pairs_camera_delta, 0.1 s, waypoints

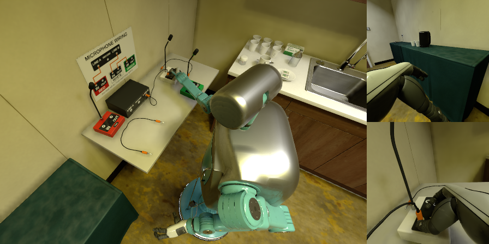R -103 -378 1400, -72 2 70, 47 -73 50, 22, tips 16 21 124, 15 73 125, 7 43 71. L -88 485 864, -54 12 83, 73 -42 54, 96, tips 15 12 123, 21 -106 124, 4 -106 125. Base. Camera 960, 6 -60 -80

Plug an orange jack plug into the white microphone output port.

R: position x=+14 y=+1 z=-11 rotation rx=+0.1 ry=+0.0 rz=+0.0 grip=+1 thumb thumb_x=-1 thumb_y=+0 thumb_z=+0 index index_x=+0 index_y=+1 index_z=-1 middle middle_x=-1 middle_y=+0 middle_z=+3 | L: position x=+0 y=+0 z=+0 rotation rx=-0.2 ry=-0.1 rz=-0.1 index index_x=+0 index_y=+0 index_z=+0 middle middle_x=+0 middle_y=+0 middle_z=+0
